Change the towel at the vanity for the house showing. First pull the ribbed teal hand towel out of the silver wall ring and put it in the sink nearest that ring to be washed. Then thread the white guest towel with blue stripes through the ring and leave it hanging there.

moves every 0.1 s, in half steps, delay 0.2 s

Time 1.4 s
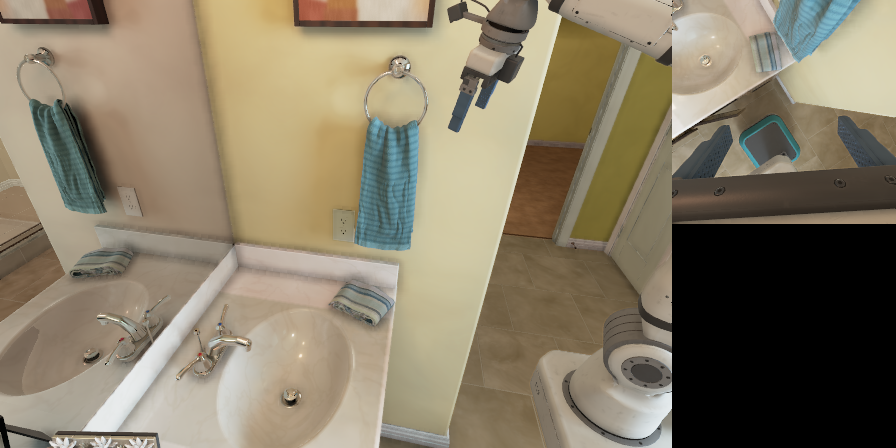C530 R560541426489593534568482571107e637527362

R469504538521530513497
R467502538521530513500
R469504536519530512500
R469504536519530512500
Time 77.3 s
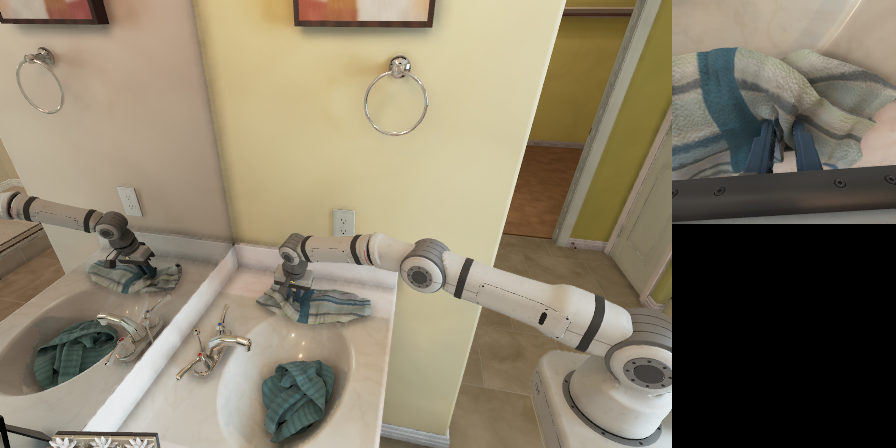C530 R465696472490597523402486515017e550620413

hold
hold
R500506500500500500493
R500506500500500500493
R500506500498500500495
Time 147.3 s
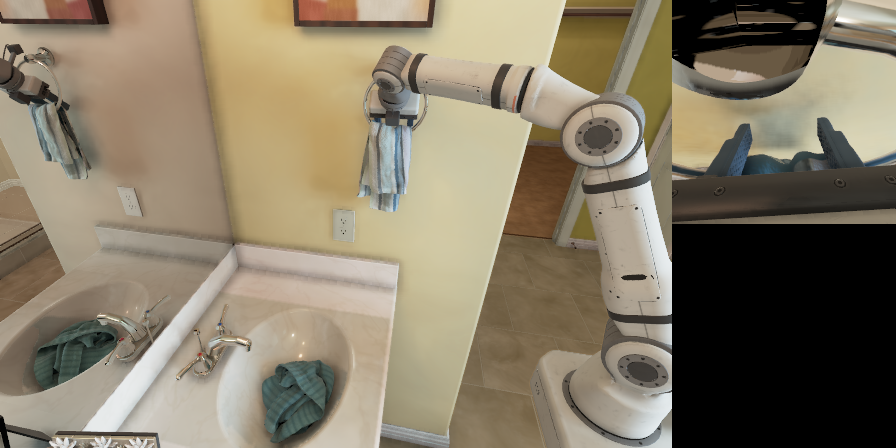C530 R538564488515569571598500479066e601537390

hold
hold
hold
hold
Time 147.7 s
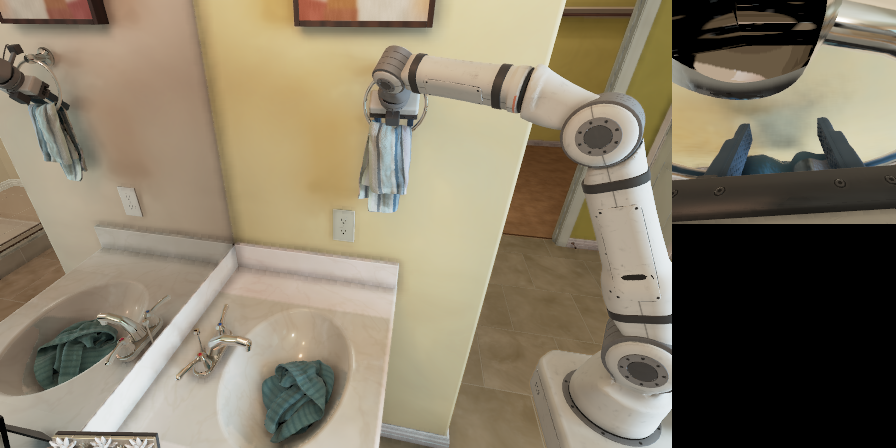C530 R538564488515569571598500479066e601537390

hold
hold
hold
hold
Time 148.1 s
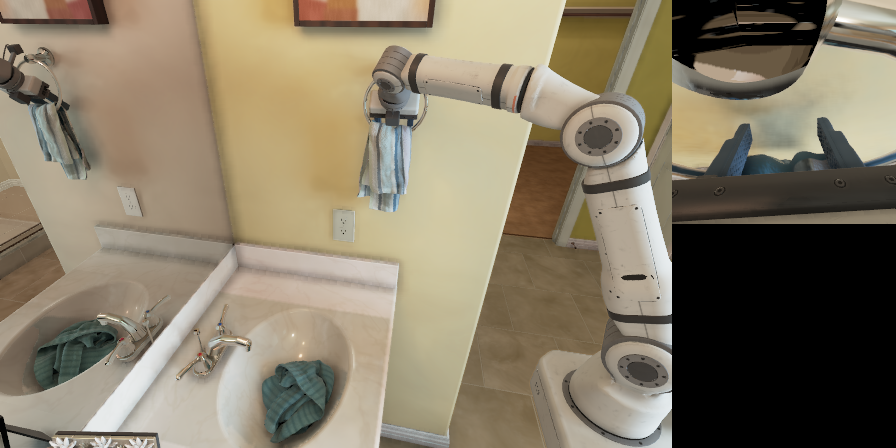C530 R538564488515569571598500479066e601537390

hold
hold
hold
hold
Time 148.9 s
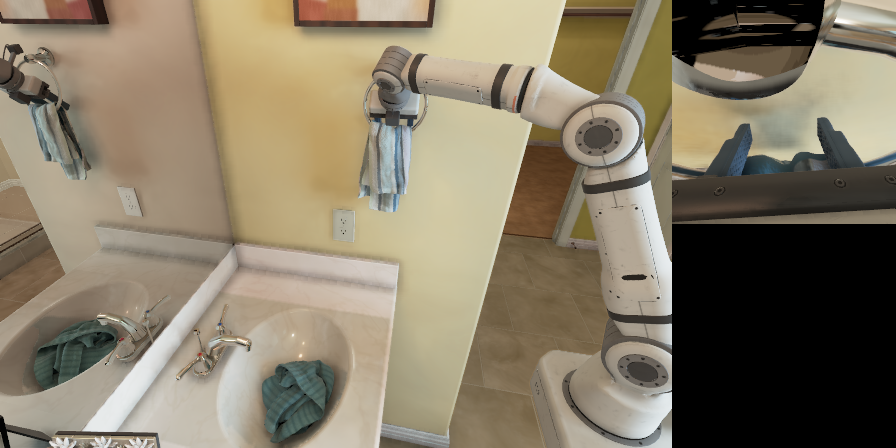C530 R538562488516565574598500479066e602537388

R499452494531498494500
R496456481525498495500
R494462467515500496500
R490468452
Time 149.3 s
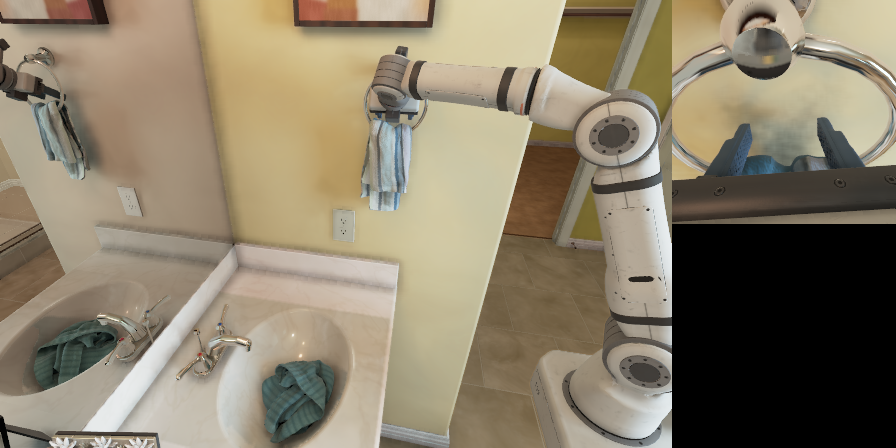C530 R538554488518547587598500480066e604535384

R487476442500500500500
R487484432496500501500
R490490420492498503500
R491496412490496503500
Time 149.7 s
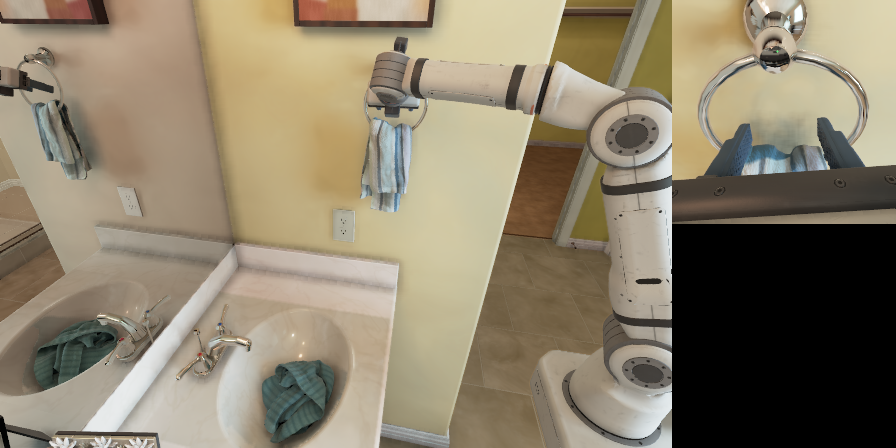C530 R536548478518543588598500480066e605534379

R494498402488494502500
R495502397486492500500
R497504401486492500500
R497504411488494502500
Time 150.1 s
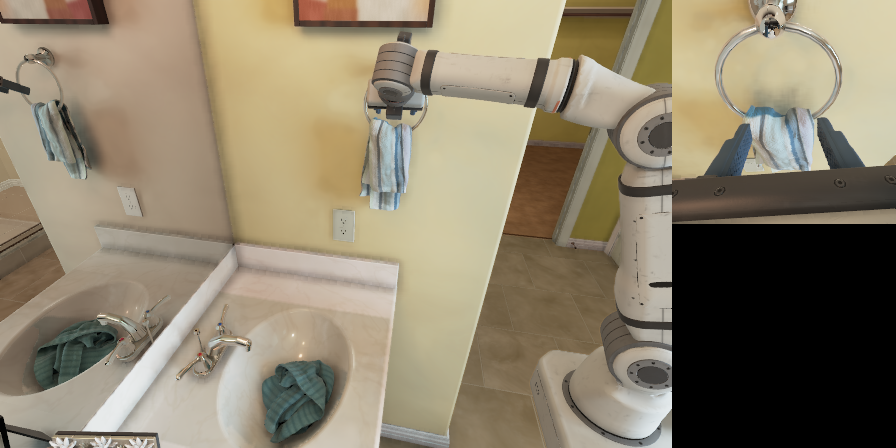C530 R534547459515550585599500483066e611531372

R499504431490496503500
R498502453494496501500
R499502478496498499500
hold
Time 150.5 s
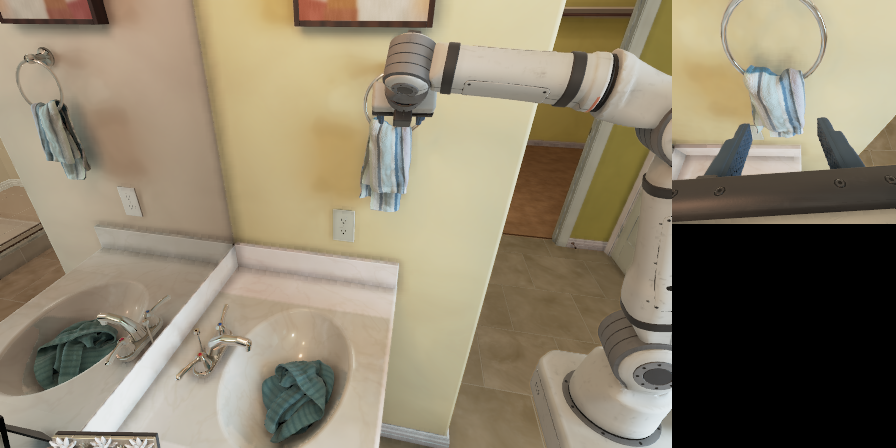C530 R534548442510557582599500488066e615529368

hold
hold
hold
hold
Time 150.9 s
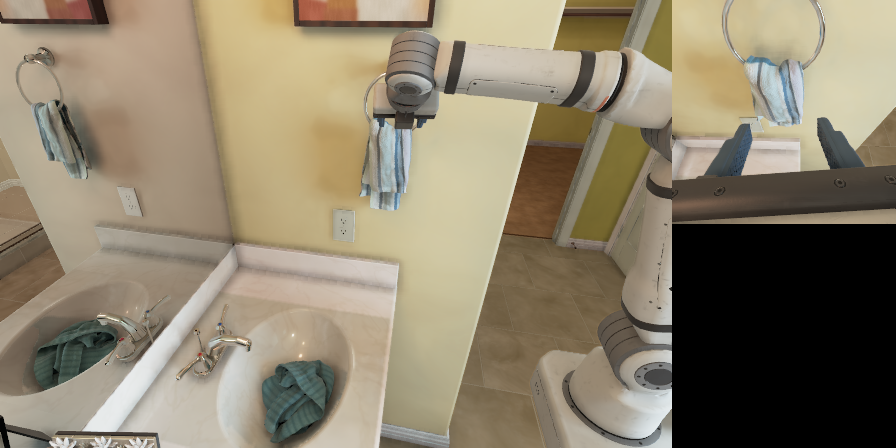C530 R533548441510557581599500488066e616529368

R500500500
hold
hold
hold
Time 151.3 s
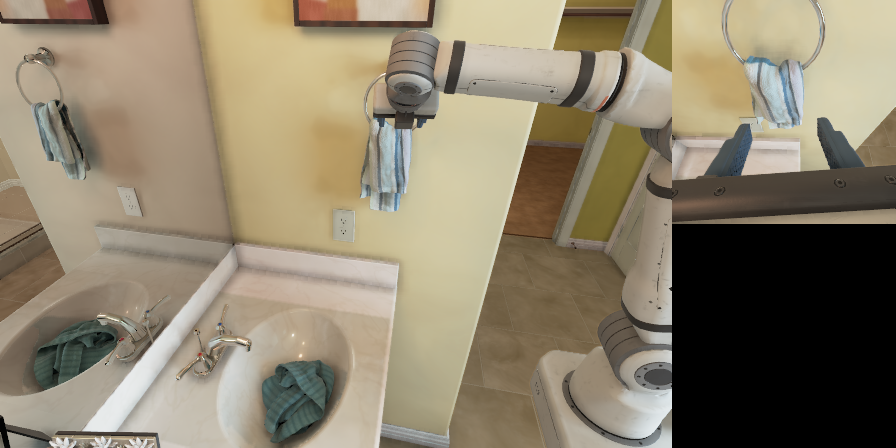C530 R533548441510557581599500488066e615529368

hold
hold
hold
hold
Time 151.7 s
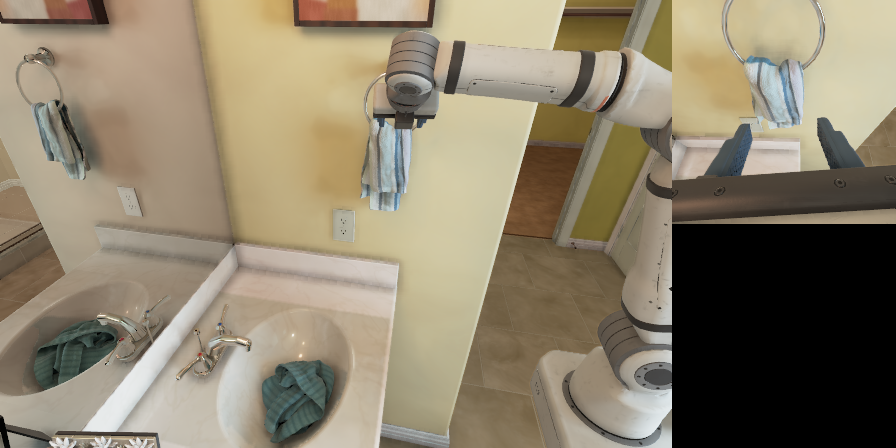C530 R533548441510557581599500488066e615529368

hold
hold
hold
hold
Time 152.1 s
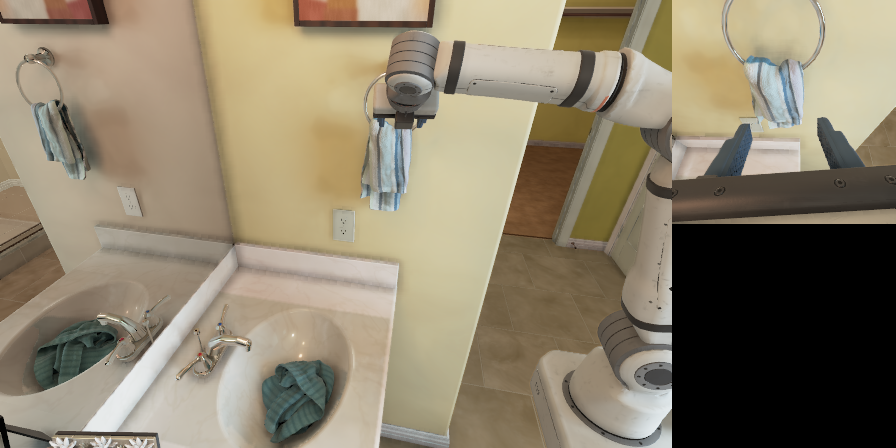C530 R533548441510557581599500488066e615529368

done
